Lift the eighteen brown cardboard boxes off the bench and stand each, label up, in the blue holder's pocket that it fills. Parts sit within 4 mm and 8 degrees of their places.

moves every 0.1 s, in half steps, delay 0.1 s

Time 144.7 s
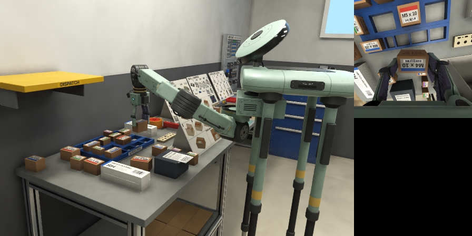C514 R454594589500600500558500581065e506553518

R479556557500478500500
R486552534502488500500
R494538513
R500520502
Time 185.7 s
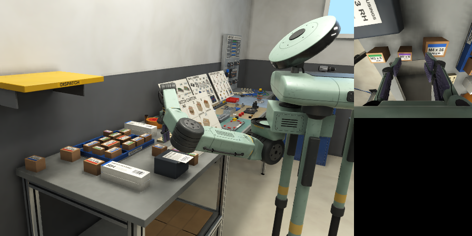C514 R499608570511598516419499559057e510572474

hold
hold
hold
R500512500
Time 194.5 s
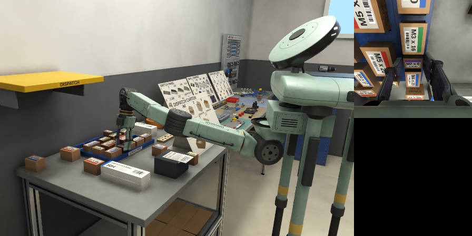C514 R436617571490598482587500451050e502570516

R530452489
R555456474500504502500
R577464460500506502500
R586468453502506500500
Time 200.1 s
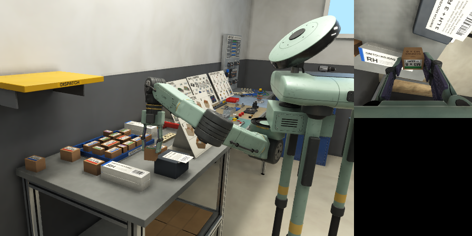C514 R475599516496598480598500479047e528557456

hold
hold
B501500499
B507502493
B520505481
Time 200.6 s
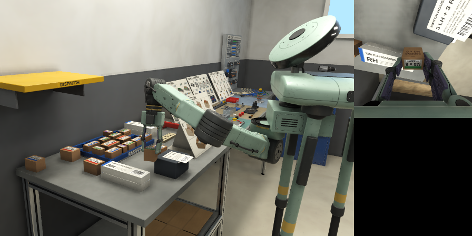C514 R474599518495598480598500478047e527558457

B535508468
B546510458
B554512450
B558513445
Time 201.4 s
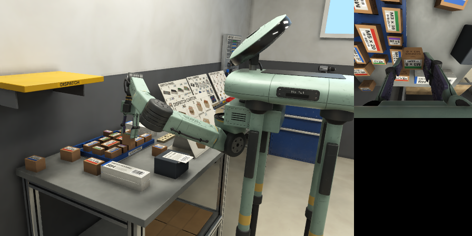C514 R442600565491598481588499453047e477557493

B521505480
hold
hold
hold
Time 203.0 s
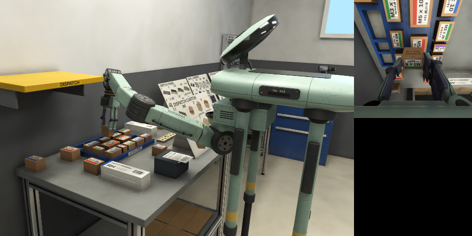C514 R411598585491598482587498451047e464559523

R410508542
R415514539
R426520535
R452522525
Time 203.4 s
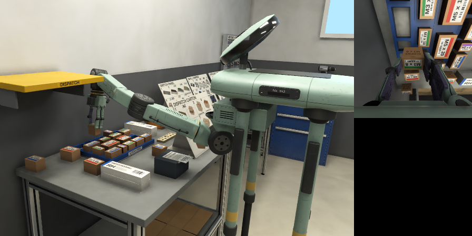C514 R393601594491598482587499451047e462563545

R473522514
R487514504
hold
hold
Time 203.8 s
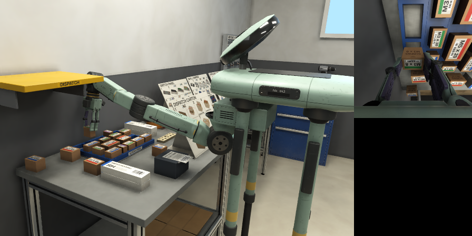C514 R389604595490598482587500450047e462565549

hold
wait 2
R502500498
hold
hold
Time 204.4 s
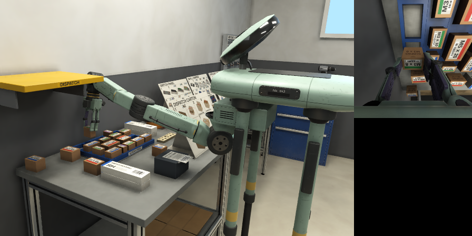C514 R390604595490598482587500450047e462565548

hold
R500518500500498500500
R500534498
R498542498
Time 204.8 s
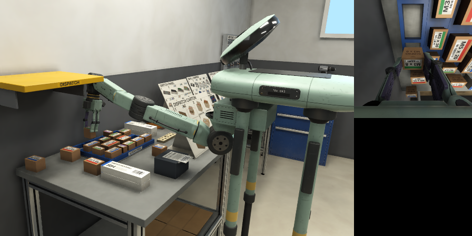C514 R390608595490598481587500451047e461567547

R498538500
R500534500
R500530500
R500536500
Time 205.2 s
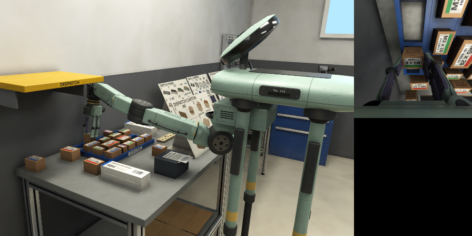C514 R390613595489598481587500451048e460569545

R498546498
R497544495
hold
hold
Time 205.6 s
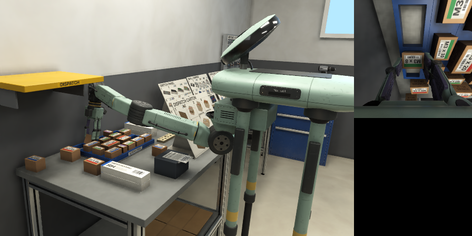C514 R391616597489598482587500451048e460571545

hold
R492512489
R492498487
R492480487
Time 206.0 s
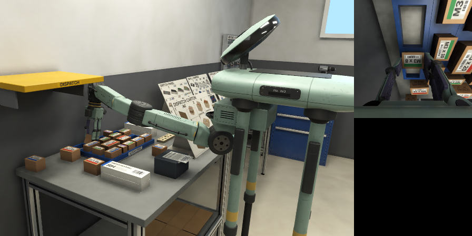C514 R390615595490598482587500451047e460571544

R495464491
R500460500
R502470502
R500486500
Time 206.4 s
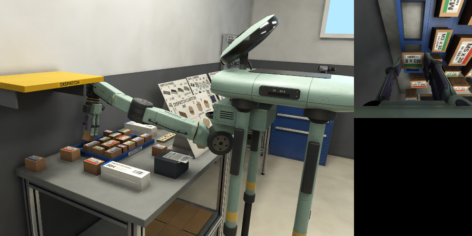C514 R390609595490598482587500451047e461568546

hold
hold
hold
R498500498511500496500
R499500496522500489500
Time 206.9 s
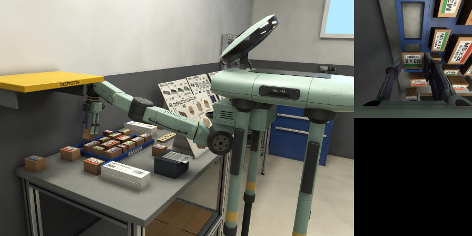C514 R390609595490598482587500451047e461567546

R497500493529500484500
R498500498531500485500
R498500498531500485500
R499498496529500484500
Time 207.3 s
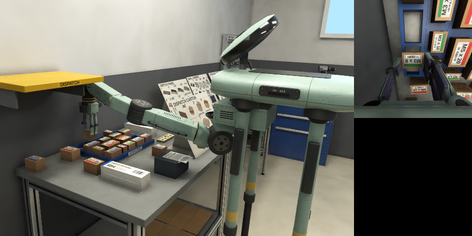C514 R389609594501600503587501451047e460570540

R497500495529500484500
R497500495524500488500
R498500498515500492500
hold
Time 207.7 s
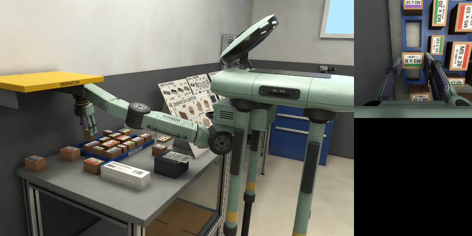C514 R389608593511597522587501451047e459573538

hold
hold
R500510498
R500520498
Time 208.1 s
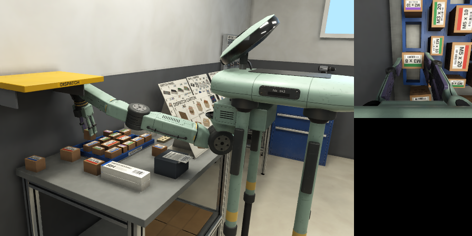C514 R389609593511597523587502451047e459573538

R500524498
R500520500
R500512500
hold
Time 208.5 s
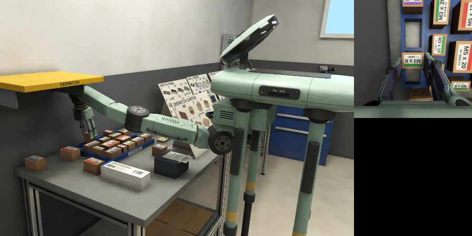C514 R389613593511597523587501451047e458576536

hold
R500506500
R500516500
R500520500
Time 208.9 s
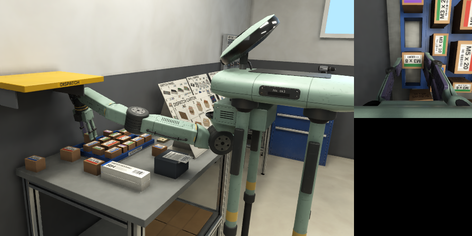C514 R389615593511597523587502451047e458577535

R500520500
R500520500
R500518500
R500510500
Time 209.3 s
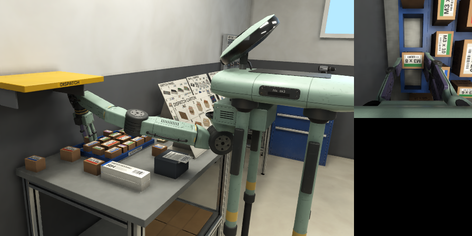C514 R389619593511597523587501451047e458579533

hold
hold
R500502500500500500510
R500502500500500500509
hold
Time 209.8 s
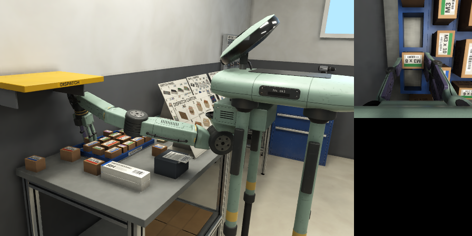C514 R389620593511597523587501451050e458579533

hold
R500484500493500505500
R502460502480500511500
R503444505469500517507
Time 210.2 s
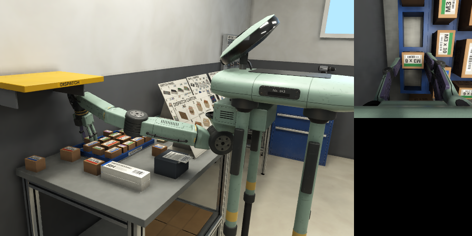C514 R389618593509598519587502451057e458576535

R503444505467500519500
R505460495473500514500
R508484477487498504500
R518506462498490498500
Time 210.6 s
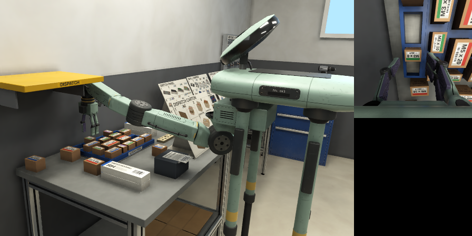C514 R390608592498600498587501451063e460568538

R535518459505478495500
R551518472509470493500
R562510490515468492500
R568502505522468491500
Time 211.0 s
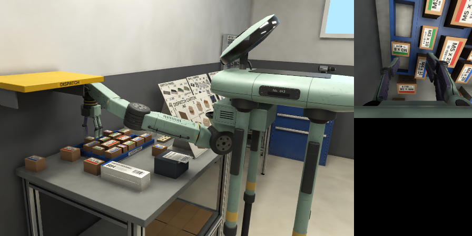C514 R400611586501600505595500469063e460570520

R571498509526470490500
R571498511526470488500
R565498512526472488500
R555500511528472490500
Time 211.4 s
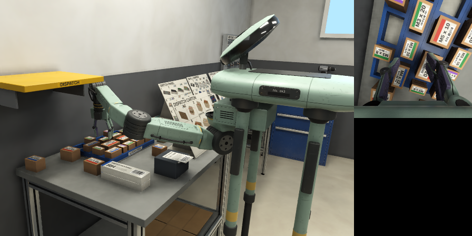C514 R413610588504598521599499489063e464575503

R545500507528470490500e518538438
R528500500526470492500e519538444
R509500491523470496500e520534449
R487500480520468499500
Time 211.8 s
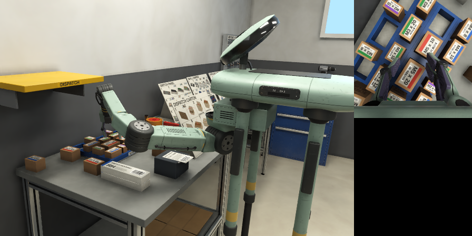C514 R421611588501592540599494510063e468582491

R469500467518466503500
R453498454515464504500
R440496442511464506500
R436496431507464505500
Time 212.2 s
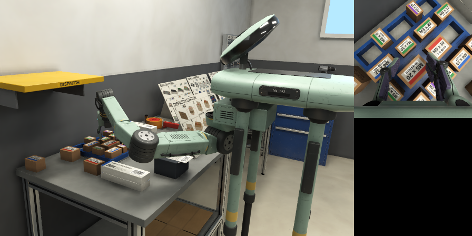C514 R413610580488586549594494535063e474586481

R436496421504462503500
R445498412500462500500
R458500406496462497500
R477502403491462493500
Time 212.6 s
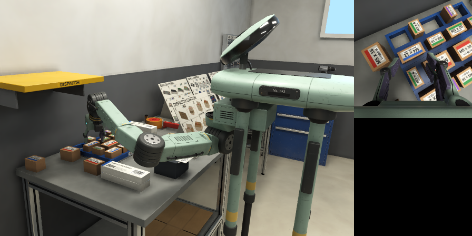C514 R400610560472585544578494562063e480584474

R497504406488464488500
R516502413486468486500
R533502418483472481500
R548498427479476480500
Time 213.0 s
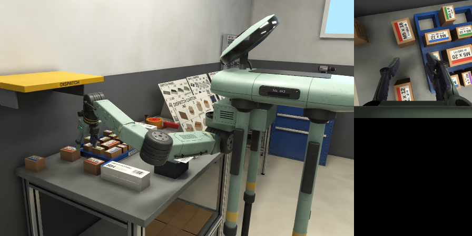C514 R401610543472591530562493578063e486578468

R559494436475482480500
R555492444477488482500
R539492460485494490500
R522496473493498495500
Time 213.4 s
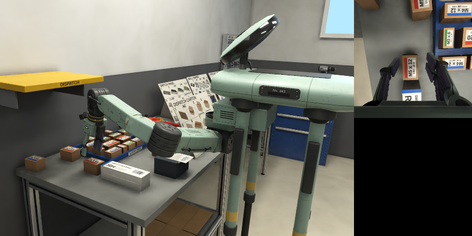C514 R412609530481597513552499586063e492570465

R510498489496500497500
hold
hold
R500500500
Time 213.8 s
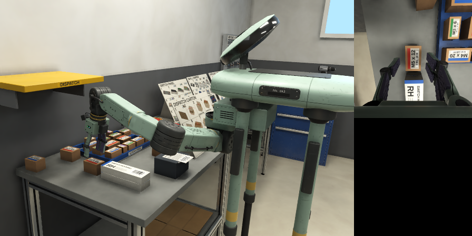C514 R414609527482598510551500586063e493569465

R500506500
R500518500
R500534500
R500546500
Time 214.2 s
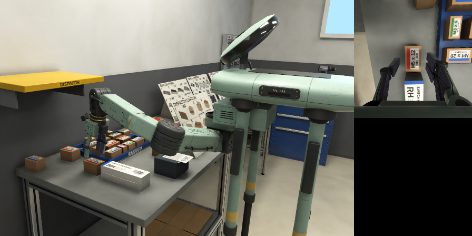C514 R414611527482598510551500586063e493571464

R500544500
R500534502
R500522500500500500476
R500512500
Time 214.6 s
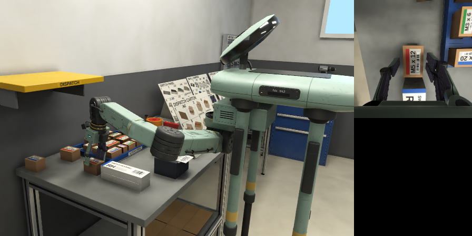C514 R414620527482598510551500586063e493575463

hold
hold
hold
hold
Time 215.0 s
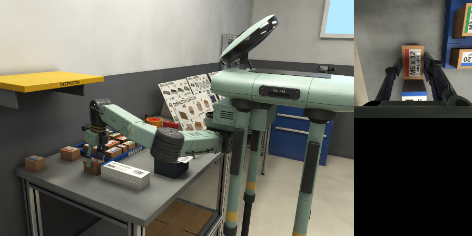C514 R414620527482598510551500586048e493575463

hold
R500484500
R500464502
R499436504
